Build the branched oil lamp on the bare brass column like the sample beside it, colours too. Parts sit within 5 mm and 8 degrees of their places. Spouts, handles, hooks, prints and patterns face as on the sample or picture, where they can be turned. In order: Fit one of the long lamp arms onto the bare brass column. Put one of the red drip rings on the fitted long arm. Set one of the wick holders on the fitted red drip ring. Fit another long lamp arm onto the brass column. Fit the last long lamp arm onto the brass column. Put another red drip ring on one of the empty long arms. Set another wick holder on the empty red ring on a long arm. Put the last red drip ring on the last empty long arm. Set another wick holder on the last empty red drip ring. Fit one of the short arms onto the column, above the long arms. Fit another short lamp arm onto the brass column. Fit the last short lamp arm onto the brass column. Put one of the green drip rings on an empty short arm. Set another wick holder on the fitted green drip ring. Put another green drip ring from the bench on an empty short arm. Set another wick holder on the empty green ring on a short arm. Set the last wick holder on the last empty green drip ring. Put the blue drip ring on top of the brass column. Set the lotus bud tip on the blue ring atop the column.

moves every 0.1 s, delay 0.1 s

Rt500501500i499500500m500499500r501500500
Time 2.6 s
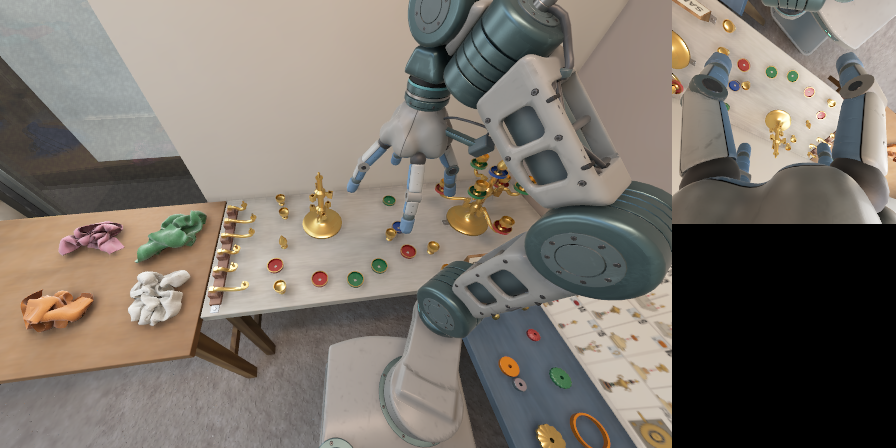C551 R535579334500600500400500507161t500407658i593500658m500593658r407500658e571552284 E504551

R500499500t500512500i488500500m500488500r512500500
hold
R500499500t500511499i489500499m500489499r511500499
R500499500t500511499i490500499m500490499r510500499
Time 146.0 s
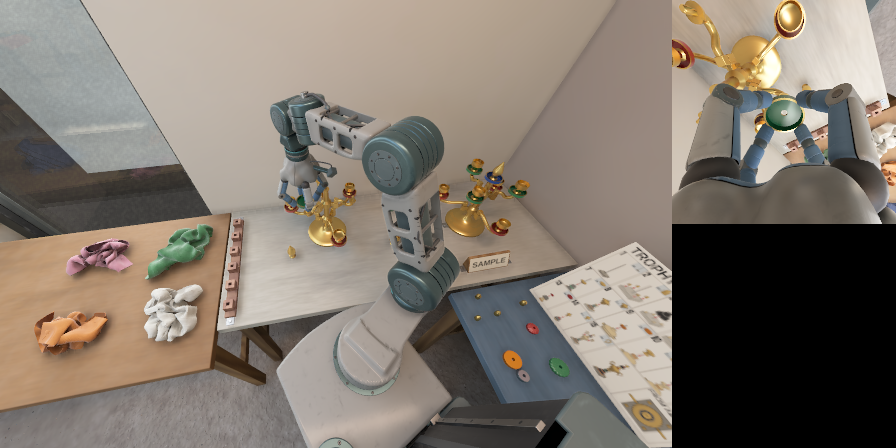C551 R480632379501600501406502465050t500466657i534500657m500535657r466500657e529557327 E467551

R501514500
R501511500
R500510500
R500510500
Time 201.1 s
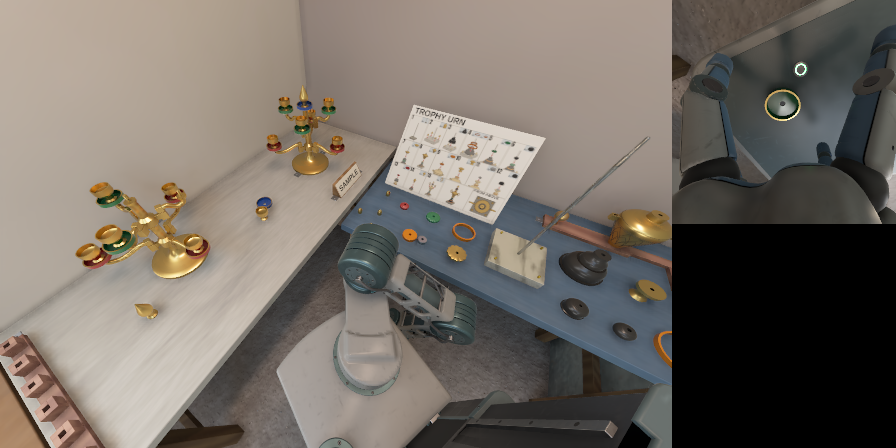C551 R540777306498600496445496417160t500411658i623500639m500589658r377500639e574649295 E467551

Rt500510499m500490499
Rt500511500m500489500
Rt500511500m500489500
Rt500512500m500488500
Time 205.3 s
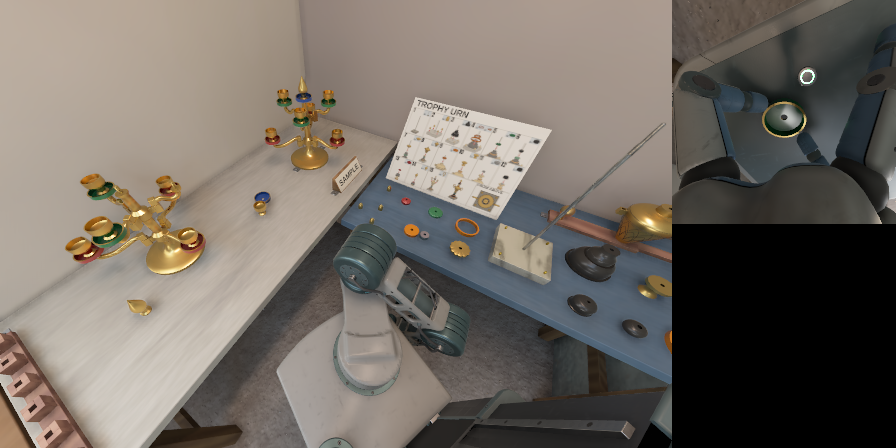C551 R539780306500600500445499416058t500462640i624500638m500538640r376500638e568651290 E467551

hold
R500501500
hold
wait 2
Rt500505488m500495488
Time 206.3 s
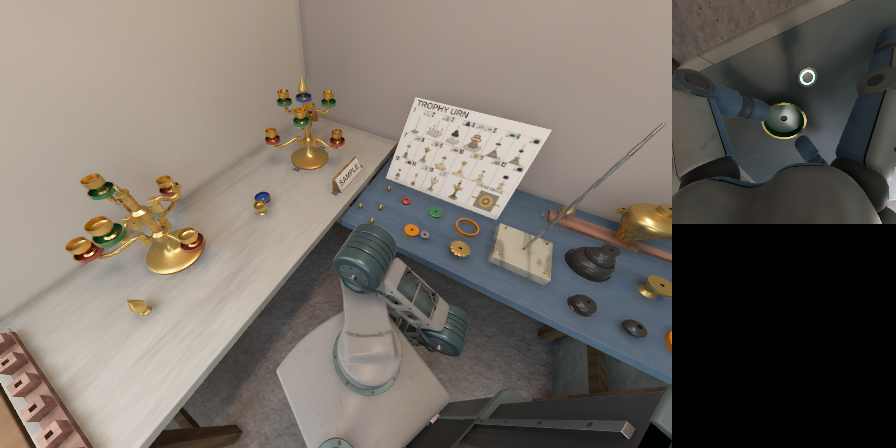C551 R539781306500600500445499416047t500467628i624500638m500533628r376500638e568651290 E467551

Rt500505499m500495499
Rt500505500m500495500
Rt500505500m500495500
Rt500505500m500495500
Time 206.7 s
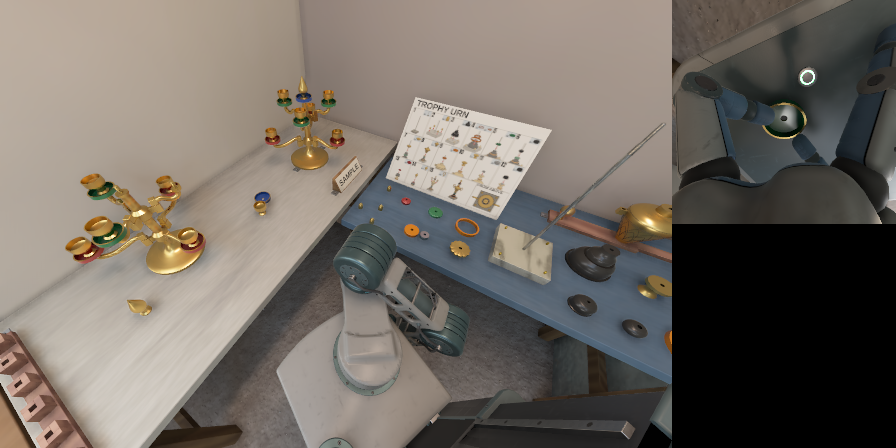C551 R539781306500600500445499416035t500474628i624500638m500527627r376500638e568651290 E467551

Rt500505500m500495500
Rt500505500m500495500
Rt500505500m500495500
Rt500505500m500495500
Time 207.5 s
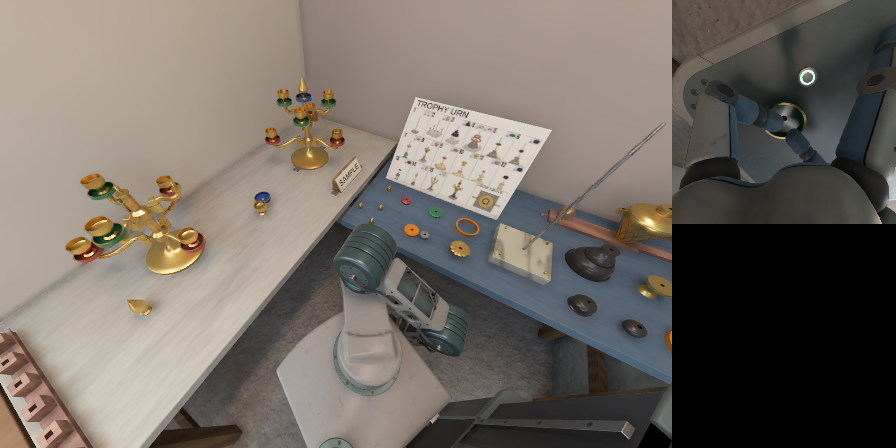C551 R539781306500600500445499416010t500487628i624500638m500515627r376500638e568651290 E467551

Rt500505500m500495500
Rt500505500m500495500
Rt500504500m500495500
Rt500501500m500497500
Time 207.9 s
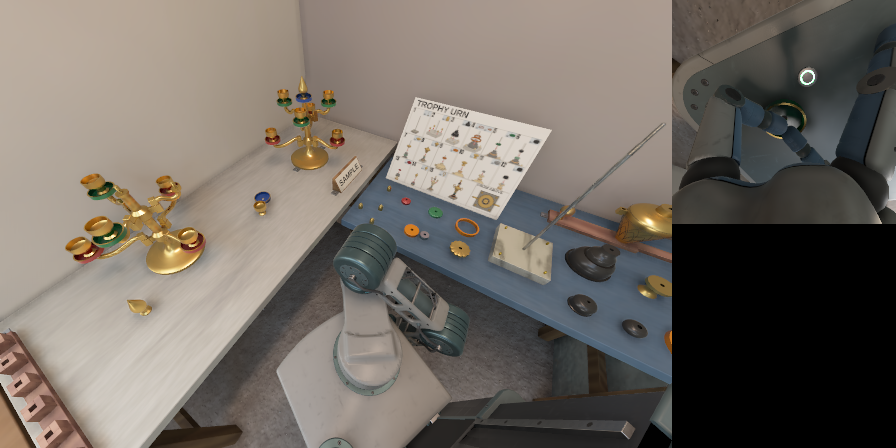C551 R539781306500600500445499416000t500493628i624500638m500510628r376500638e568651290 E467551

Rt500502498i498500502m500498498r503500502
Ri494500505m500498498r505500505
Ri493500506m500498498r505500504
Ri493500505r505500504
R500497500i493500505r507500505
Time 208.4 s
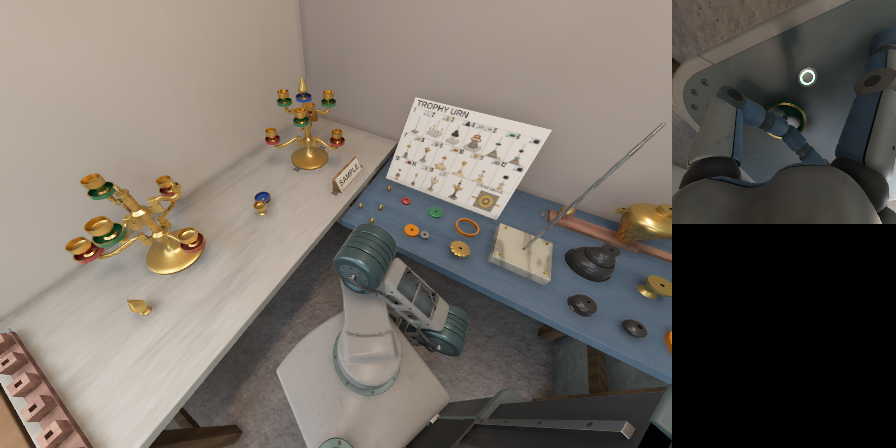C551 R539781306500600500445499416000t500493628i619500642m500509628r380500641e568651290 E467551

R500491500i495500504
R500485500r504500503
R501481500499500501500i498500502r503500503
R500481500498500502500t500501499
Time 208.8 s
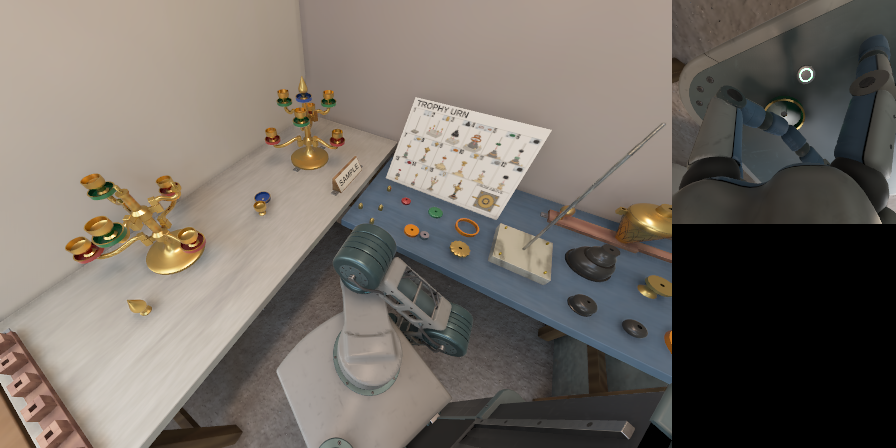C551 R539777306500600500445499416000t500493628i613500647m500509628r386500646e570649289 E467551

R500484500498500502500i499500500m500499498
R500489499498500501500i501500499r499500499
Ri500500499r497500497
R500499500i499500500r497500498
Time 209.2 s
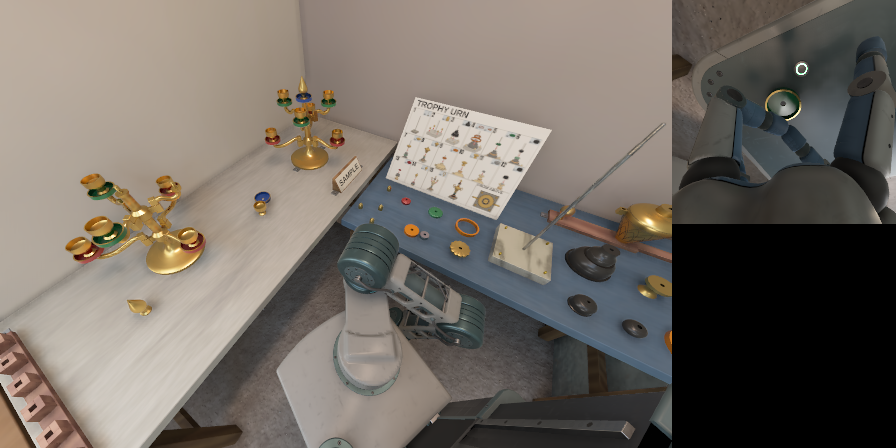C551 R539770306498600497445496417000t500493628i612500648m500509627r388500648e576644292 E467551

Ri499500501r501500501
Rr503500502
Rt500488510i491500506m500497501r505500504
Ri493500504m500507506r502500501
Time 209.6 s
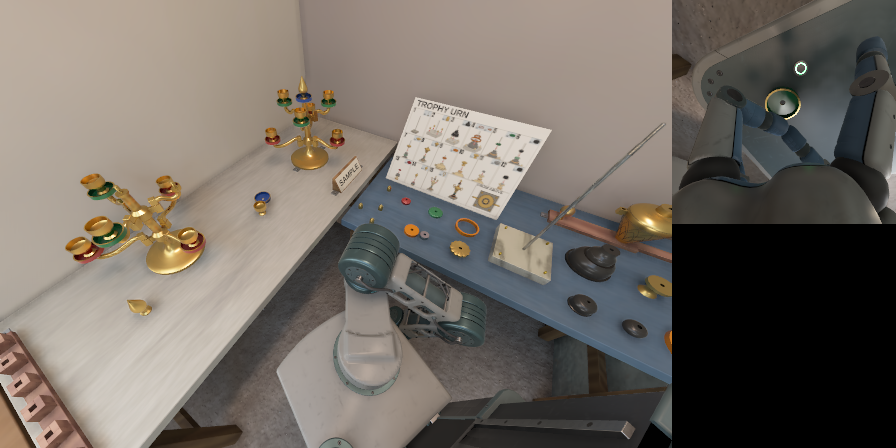C551 R539770306497600496445496417000t500493627i611500648m500509627r387500647e577644293 E467551

Rt500488509i490500506r509500506
Rt500491507i490500505m500507505r509500506
Rt500493506i490500505m500507505r508500505
Rt500495505i490500505m500505504
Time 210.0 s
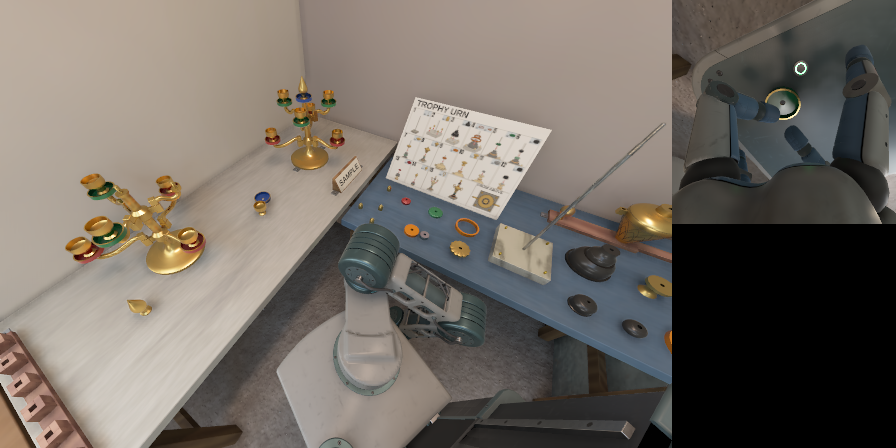C551 R539770306497600496445496417017t500479639i601500655m500515633r395500653e577644293 E467551

Rt500496505i490500504m500504504
Rt500496505i490500504m500503503
Rt500495505i490500504m500502503
Rt500495505i490500503m500502503
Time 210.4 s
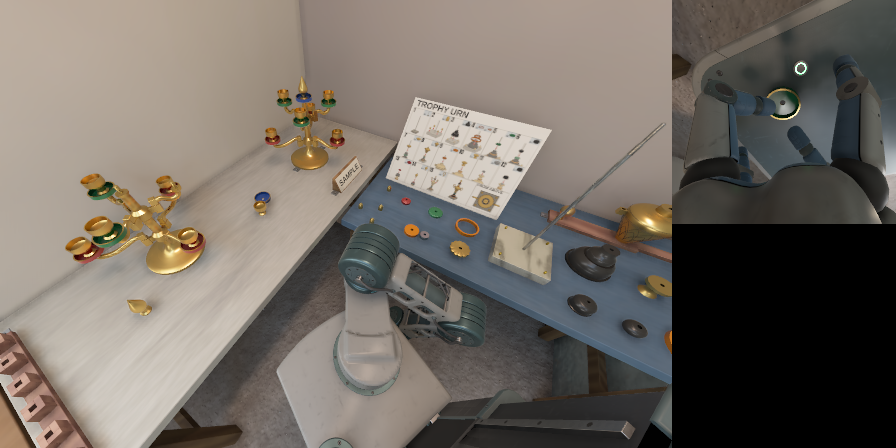C551 R539770306497600496445496417029t500472647i589500660m500520637r398500655e577644293 E467551

Rt500494504i489500503m500502503
Rt500494504i489500503m500502503
Rt500494504i489500502m500502503
Rt500495504i504500498m500499502r496500498
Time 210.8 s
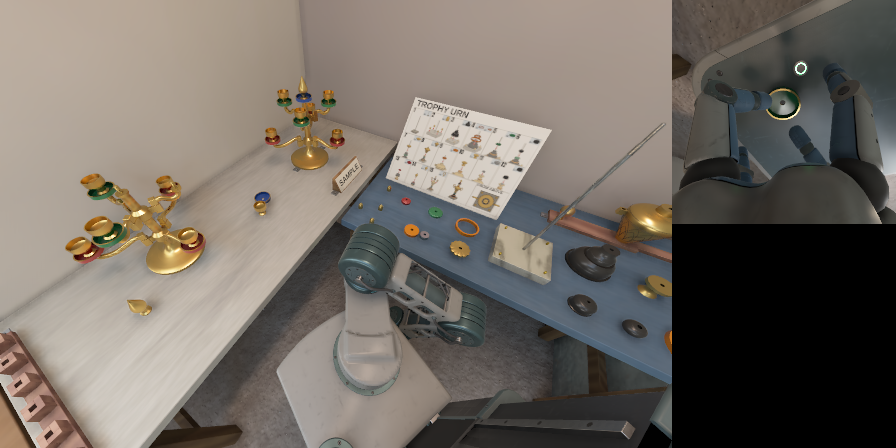C551 R539770306497600496445496417039t500465653i576500664m500523641r398500655e577644293 E467551

Rt500494504i489500502m500503503
Rt500496502i489500501r501500500
Ri489500502m500504503r502500501
Ri489500501m500503503r504500502
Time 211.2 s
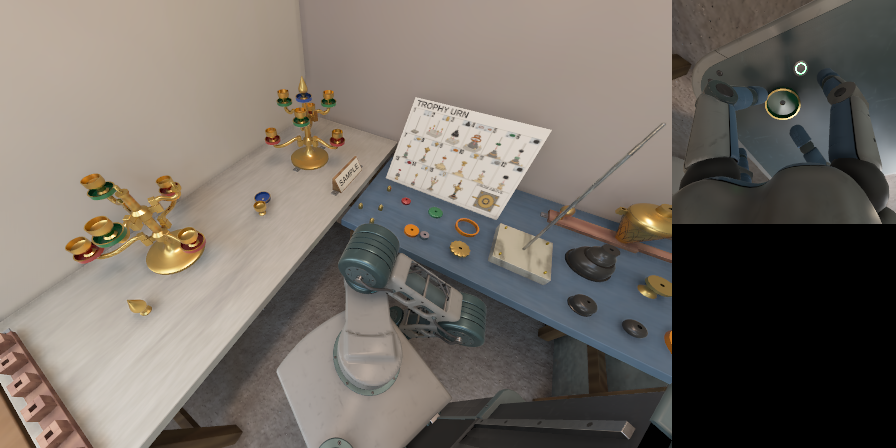C551 R539770306497600496445496417049t500458657i567500665m500525644r396500654e577644293 E467551

Ri489500500m500503502r506500503
Ri489500500m500503502r506500503
Ri489500500m500503502r505500502
Ri489500499m500502502r504500502
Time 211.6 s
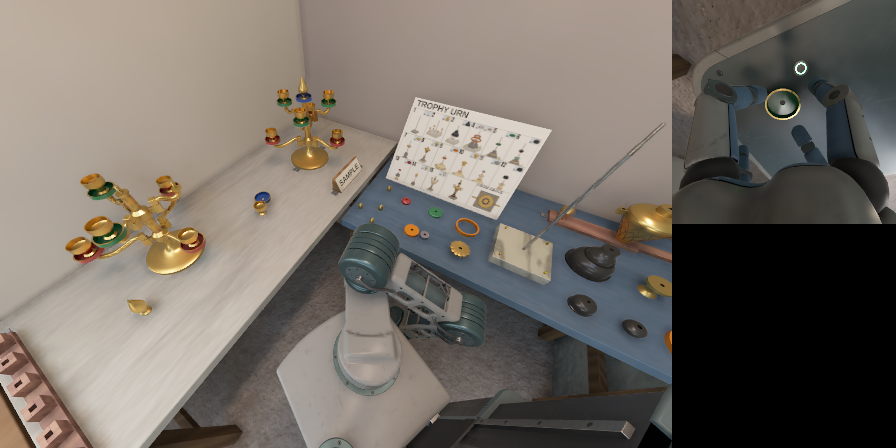C551 R539770306497600496445496417053t500457657i554500666m500529647r402500657e577644293 E467551

Rm500502502r504500502
Ri494500499m500502502r504500501
Ri495500499m500502502r502500500
Ri495500499m500502502r502500500
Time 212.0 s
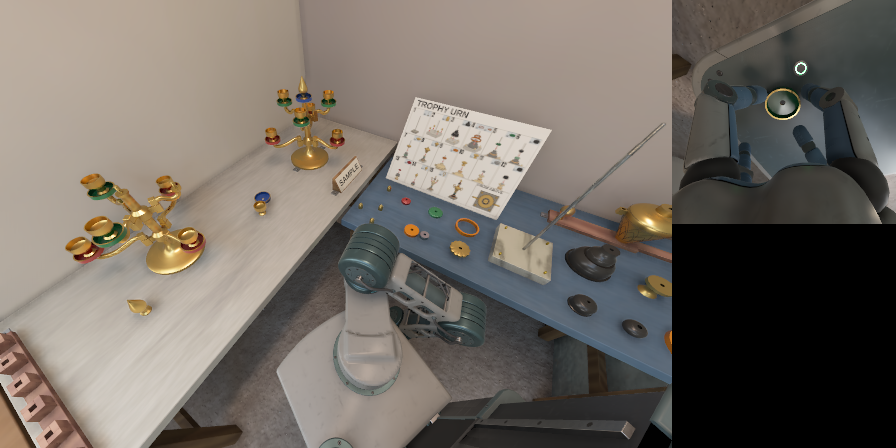C551 R539770306497600496445496417056t500457657i543500665m500531650r407500659e577644293 E467551

Ri496500499m500502502r496500498
Ri497500499m500503502r506500502
Ri497500499m500503502
Ri497500499m500503502
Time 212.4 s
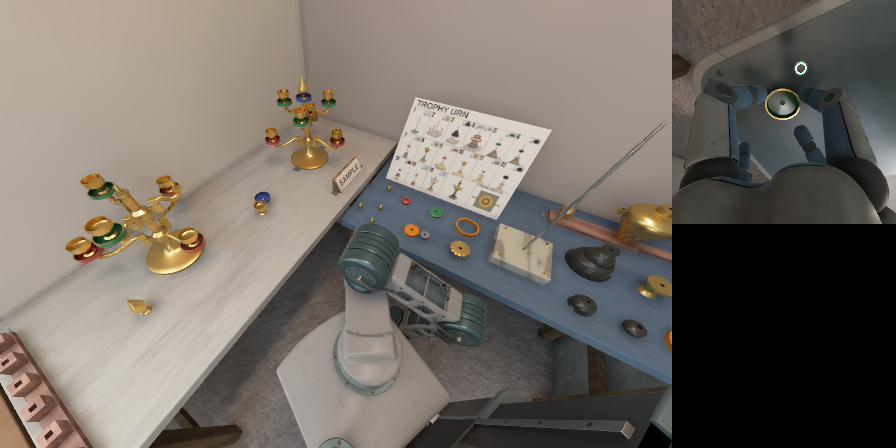C551 R539770306497600496445496417058t500457657i539500664m500534652r408500658e577644293 E467551

Ri497500499m500503502r505500501
Ri497500499m500503502
Ri497500499m500503502r503500501
Ri498500499m500503502r504500501
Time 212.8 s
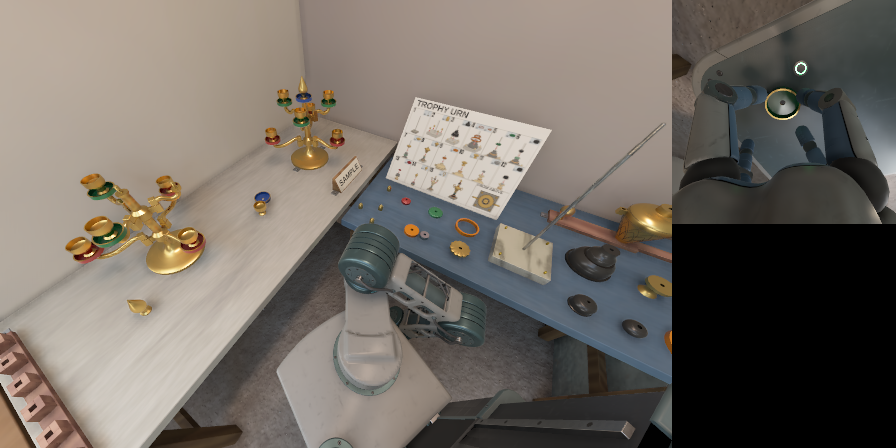C551 R539770306497600496445496417062t500457657i535500663m500538655r416500661e577644293 E467551

Ri498500499m500503502
Ri498500499m500503502
Ri498500499r502500500
Ri498500499r502500500
Ri498500498r502500500
Rr499500499
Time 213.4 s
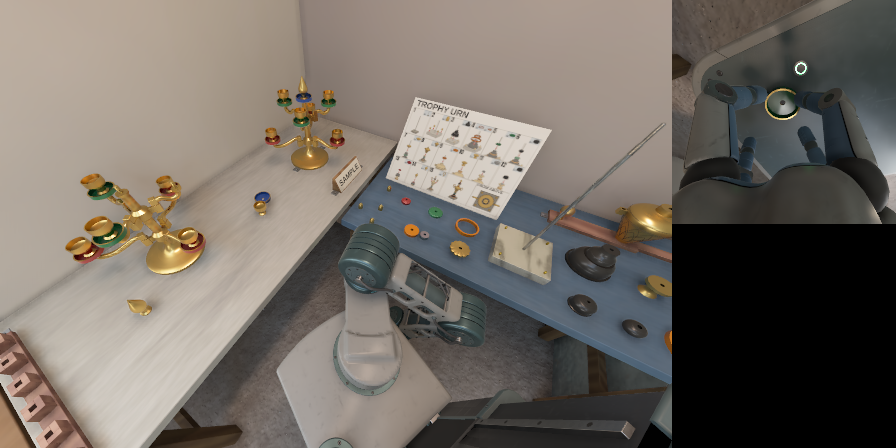C551 R539770306497600496445496417067t500457657i530500660m500543658r422500662e577644293 E467551

Ri498500498r503500500
Ri497500498
Ri497500498r505500500
Rr504500500
Rr504500500
Ri499500500r504500500
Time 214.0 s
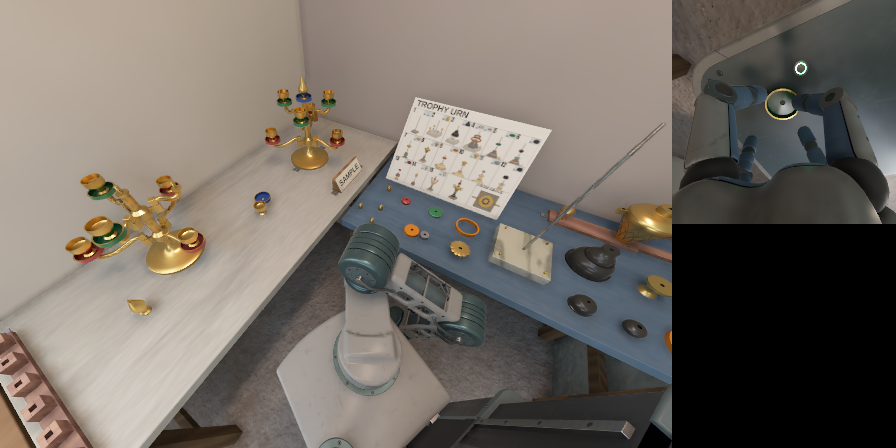C551 R539770306497600496445496417067t500457657i527500658m500543658r426500661e577644293 E467551

Rr504500500
Rr504500500
Rr504500500
Rr504500500
Rr504500500
hold
R500502500r503500499
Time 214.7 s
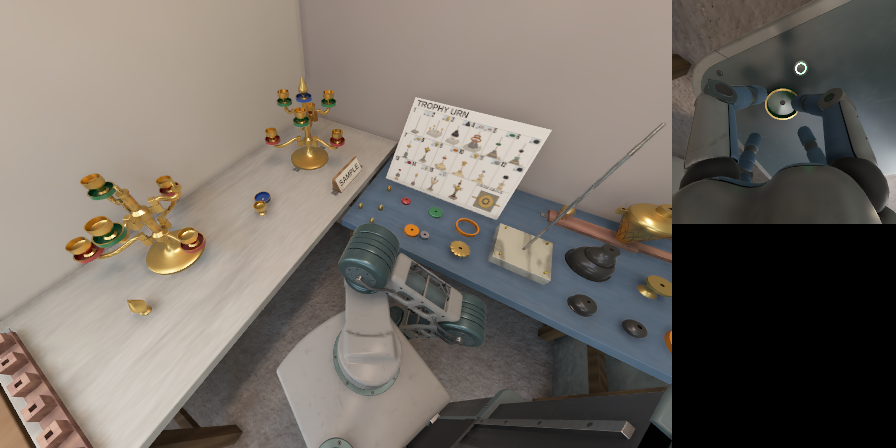C551 R539770306497600496445496417067t500457657i526500658m500543658r434500661e577644293 E467551

R501506500501501499500r503500499
R501509500502501499500r503500499
R500508500r504500499
R500506500r504500499
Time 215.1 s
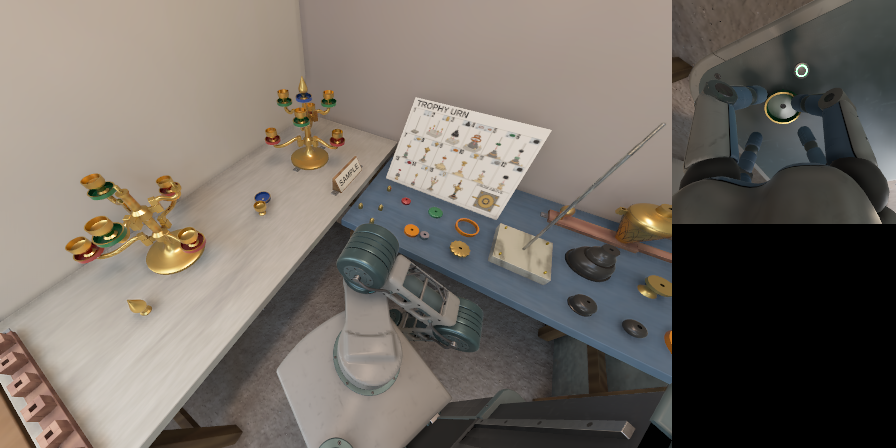C551 R540773306498600498444498417067t500457657i526500658m500543658r438500660e574645291 E467551

R500505500r504500499
R500504500r504500499
R500502500r504500499
R501502500r504500499
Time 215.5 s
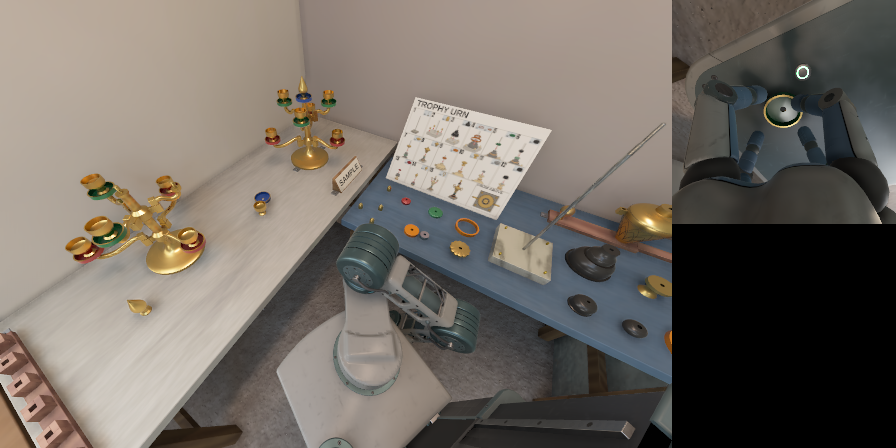C551 R540775306498600498444498417067t500457657i526500657m500543658r443500659e573647290 E467551

Ri501500500r504500499
R501502499r504500499
R502501499i503500501
R502501499
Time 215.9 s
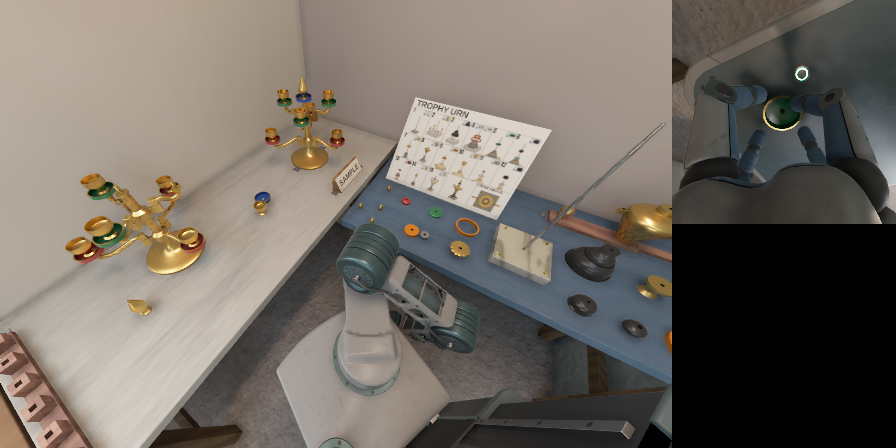C551 R540775306499600498444498417067t500457657i526500657m500543658r447500658e573647290 E467551

Ri503500502
hold
Ri501500501
Ri499500500
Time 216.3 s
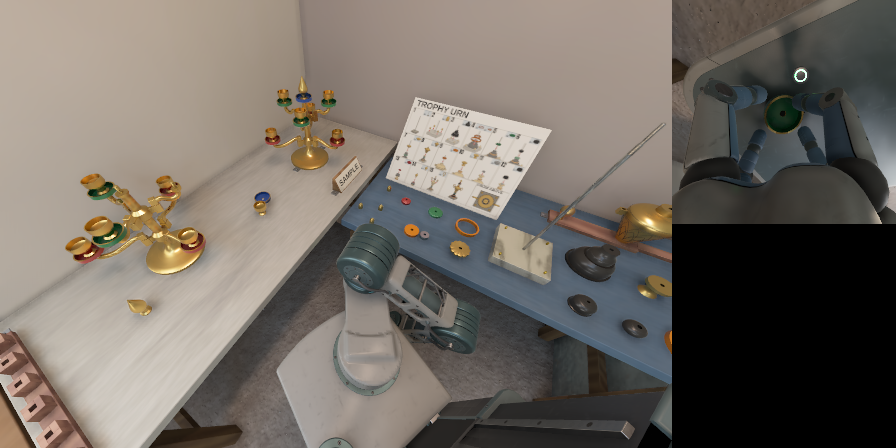C551 R541775306498600498444498417067t500457657i528500658m500543658r448500658e573647290 E467551

Ri498500499
Ri497500498
Ri497500498
hold
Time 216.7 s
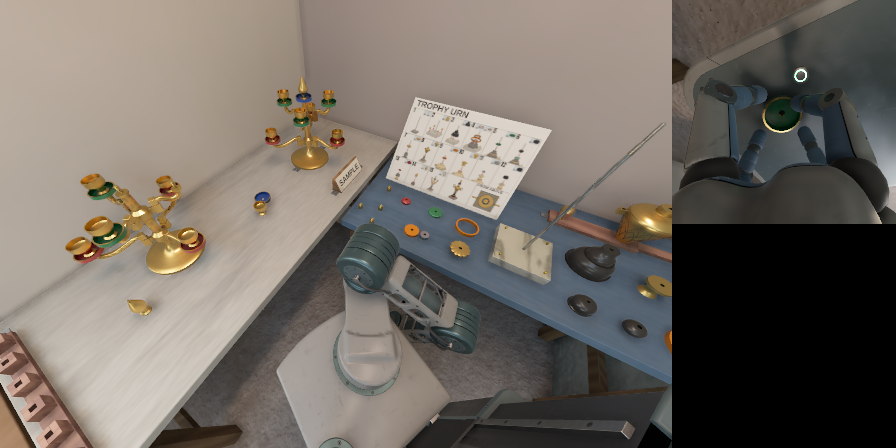C551 R541775306498600498444498417067t500457657i525500657m500543658r448500658e573647290 E467551

Ri501500500
Ri503500502
hold
R501501499501500499500i504500502
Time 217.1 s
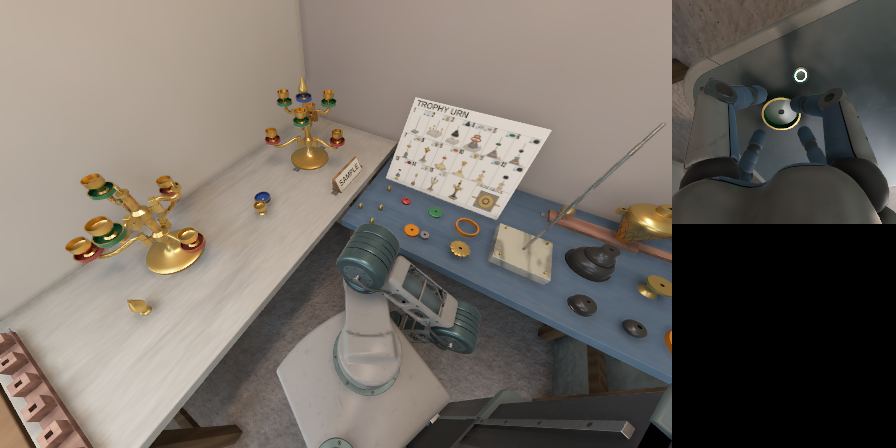C551 R541775306498600498444498417067t500457657i525500657m500543658r448500658e573647290 E467551

R502501499i504500502
R502501499i504500502
hold
Ri500500499
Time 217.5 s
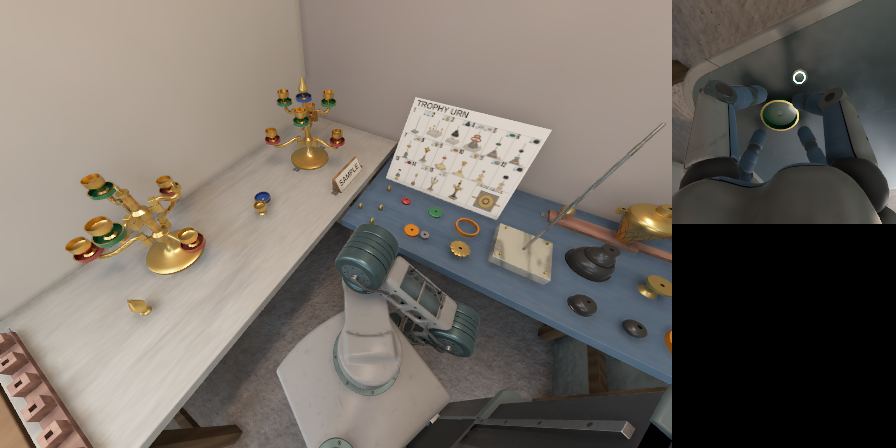C551 R541775305499600499444499417067t500457657i529500659m500543658r448500658e572647289 E467551

Ri498500499
hold
Ri498500499
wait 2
R499497500
R499495500
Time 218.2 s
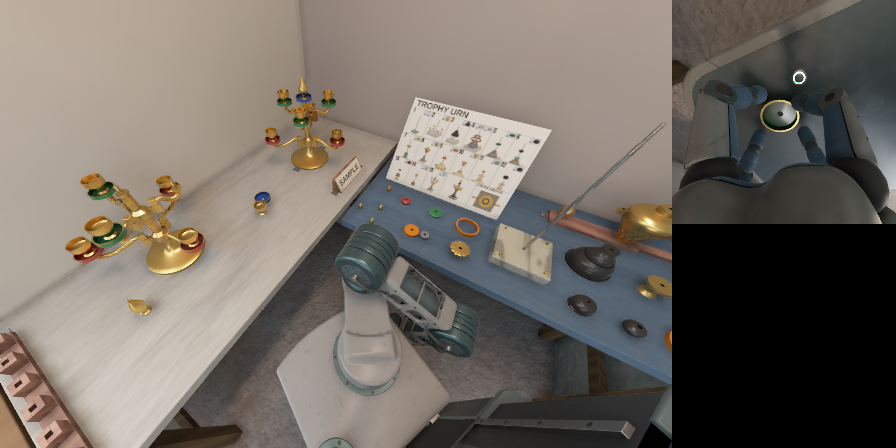C551 R541775305499600499444499417067t500457657i526500657m500543658r448500658e572647289 E467551

R498495501
R497496502
R497498502
R498500502
